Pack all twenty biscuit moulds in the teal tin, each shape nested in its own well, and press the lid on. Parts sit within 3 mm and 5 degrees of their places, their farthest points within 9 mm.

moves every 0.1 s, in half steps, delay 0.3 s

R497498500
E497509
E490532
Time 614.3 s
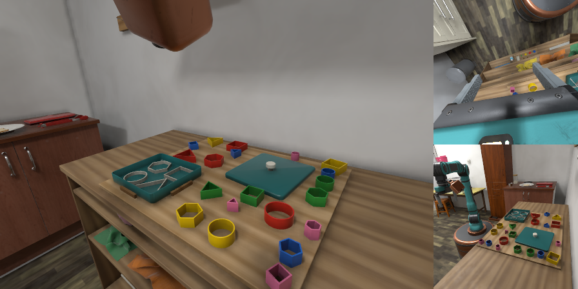C521 R471520265500600500430500571110

E480564
E469598
E461625
E456641
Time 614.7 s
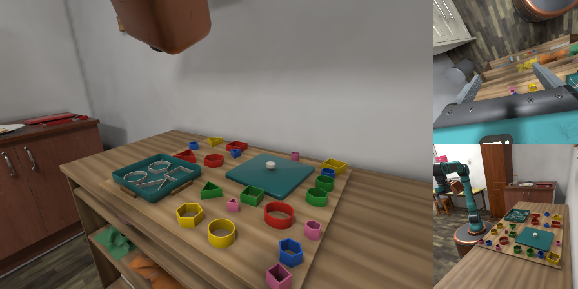C521 R471520265500600500430500571110

E455643
E459631
E467605
E478569
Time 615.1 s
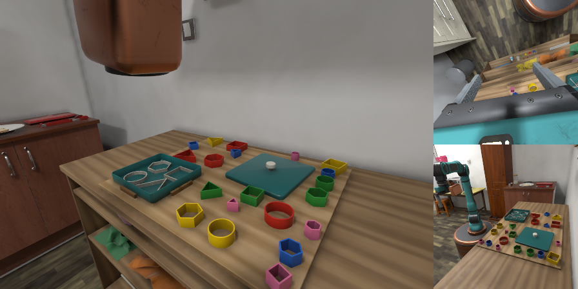C521 R471520265500600500430500571110

hold
hold
hold
hold
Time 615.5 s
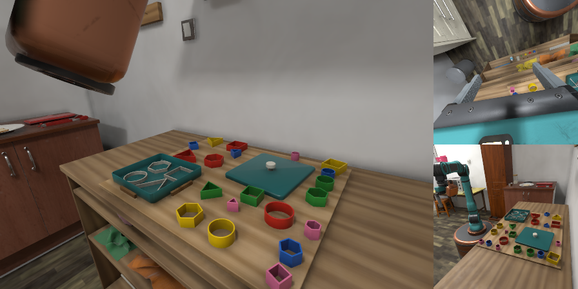C521 R471520265500600500430500571110

hold
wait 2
B505498500
B518493500
B533488500
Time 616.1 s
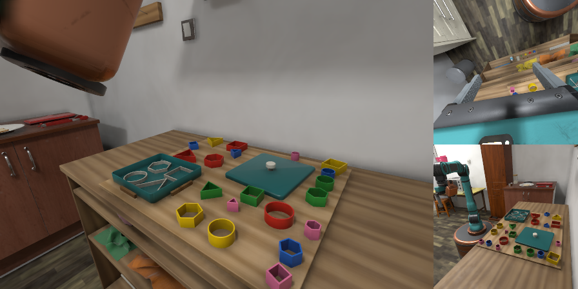C521 R471520265500600500430500571110

B546483500
B552481500
B552481500
B545484500
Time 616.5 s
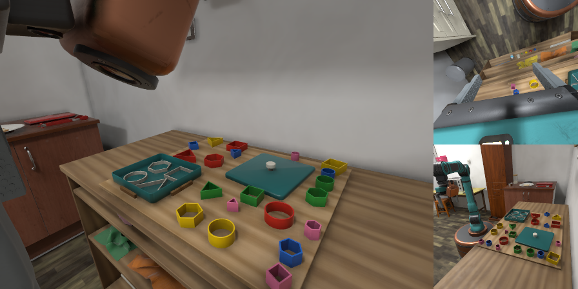C521 R479520269500600500430500571110

R493494499 B533488500
B517494500
hold
hold
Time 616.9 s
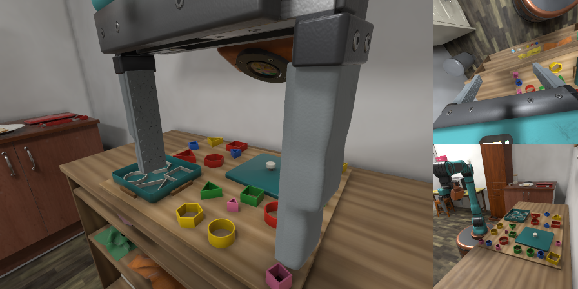C521 R499520278499600500430500571110

hold
hold
hold
hold
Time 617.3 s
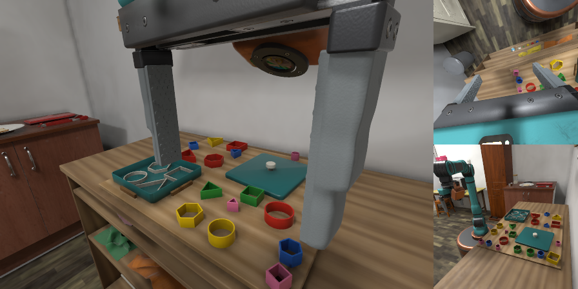C521 R501520278500600500430500571110

R500504506500502500460
R506512514500504500460
R513526530500508500460
R522540546500510500460
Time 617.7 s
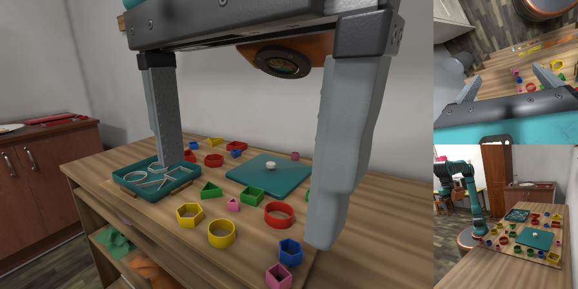C521 R501520279500600500430500571110

R531556563500514500476
R539568573500514500500
R542576582501516498500
R543578586500516497500
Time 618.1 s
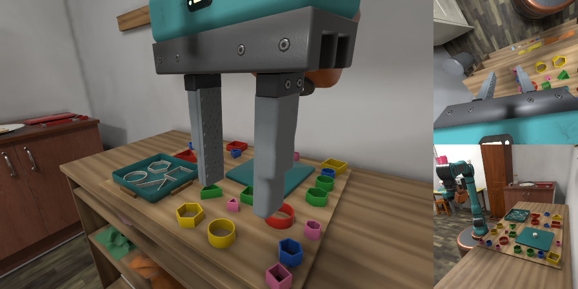C521 R504525284499600500433500574040

R543580586501516498500
R544578584501514498500
R539578575501514498500
R533578565501514498500
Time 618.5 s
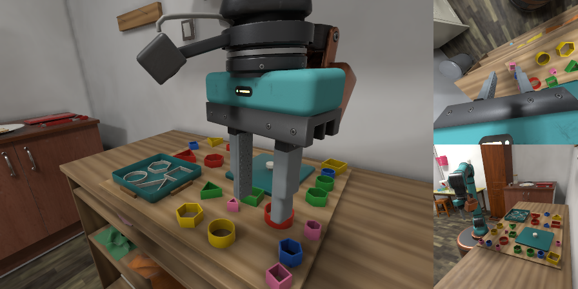C521 R511538297500600500440500580040

R523570549501512498500
R514560533500508500500
R507544519
R502528508
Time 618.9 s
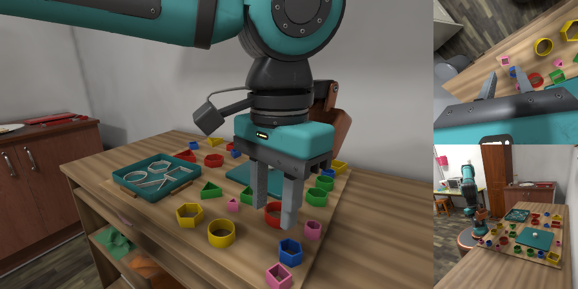C521 R518551309500600500447500585040

hold
hold
hold
hold
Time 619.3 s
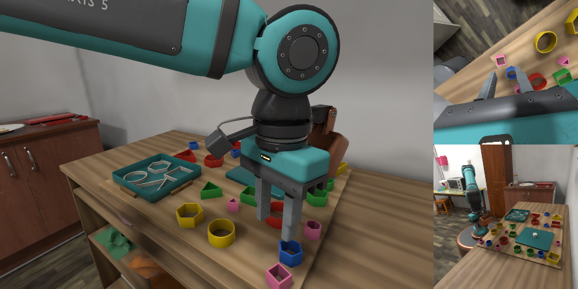C521 R520559313500600500449500586040

hold
hold
R496496500
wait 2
R498506492
R502520485
R505544480501500498500
R505562480
R502560485
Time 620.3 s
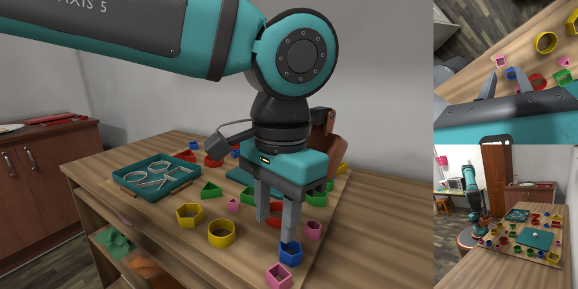C521 R520559312500600500449500586040

R500548493
R499526497
hold
hold
